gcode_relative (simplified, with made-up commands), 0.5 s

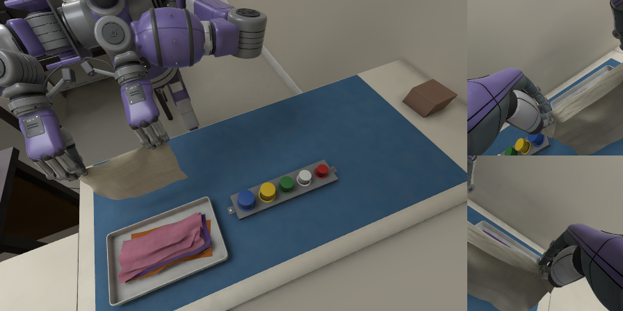R 503 -166 266, 15 -1 -99, 99 0 15, 0, tips 16 50 121, 21 62 125, 5 63 123, -13 59 121. L 500 8 267, 16 0 -99, -99 0 -16, 0, tips 18 -43 123, 21 -58 124, 5 -49 125, -13 -50 122. Base. Camera 869 113 674, -53 12 -84, 35 93 -9

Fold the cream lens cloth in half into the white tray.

T1 G91 G1 X26.5 Y4.6 Z-17.8
T2 G91 G1 X26.4 Y5.5 Z-15.2
